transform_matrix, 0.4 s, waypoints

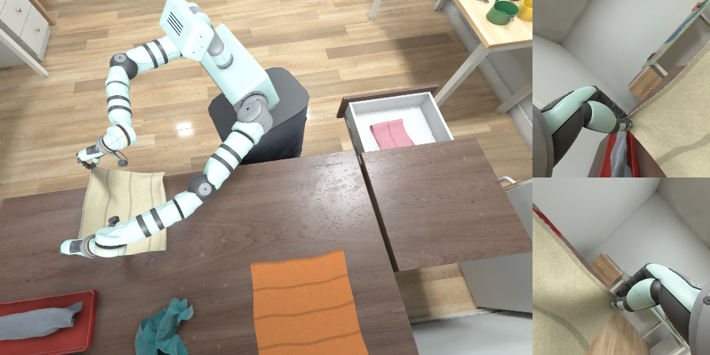R 714 31 964, 51 -14 -85, 82 -22 53, 0, tips 11 32 106, 14 41 105, 3 41 106. L 840 296 965, 48 -22 -85, -77 37 -53, 0, tips 13 -34 105, 14 -42 105, 4 -38 105. Base. Camera 360 721 1756, -18 -35 -92, -84 54 -4
right matrix: 0.262 0.819 0.511 0.714 0.965 -0.223 -0.136 0.031 0.003 0.529 -0.849 0.964; gripper: 0.000; thumb: 0.011 0.032 0.106; index: 0.014 0.041 0.105; middle: 0.003 0.041 0.106
left matrix: -0.430 -0.765 0.480 0.840 -0.903 0.370 -0.219 0.296 -0.010 -0.527 -0.850 0.965; gripper: 0.000; thumb: 0.013 -0.034 0.105; index: 0.014 -0.042 0.105; middle: 0.004 -0.038 0.105
base: 0.000 0.000 0.000

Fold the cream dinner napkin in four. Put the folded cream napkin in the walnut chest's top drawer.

right matrix: 0.262 0.819 0.511 0.714 0.965 -0.223 -0.136 0.031 0.003 0.529 -0.849 0.967; thumb: 0.015 0.051 0.098; index: 0.016 0.031 0.101; middle: 0.004 0.035 0.103
left matrix: -0.430 -0.765 0.480 0.839 -0.903 0.367 -0.224 0.297 -0.005 -0.530 -0.848 0.968; thumb: 0.014 -0.049 0.099; index: 0.016 -0.031 0.101; middle: 0.004 -0.033 0.102
